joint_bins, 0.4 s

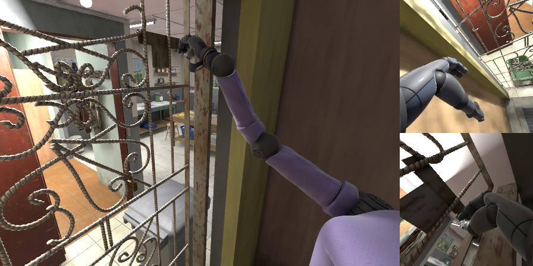R joints 112 29 -31 50 -16 -51 26, 588 -516 1906, 70 -67 -25, 19 -17 97, 0, tips 16 34 104, 26 43 106, 7 43 106. L joints 153 12 -122 26 124 -102 10, 461 260 1800, -1 0 -100, -100 0 1, 83, tips 17 11 104, 26 -92 107, 7 -92 107. Torso joints 630. Camera 419 204 1842, 13 -94 -32, -99 -14 2

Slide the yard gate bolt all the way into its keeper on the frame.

127 119 126 129 120 121 134 48 128 115 129 128 142 129 128 140 129 126 128 128 125 128 128 126 255 128 128 128 128 128 128 128 128 128 128
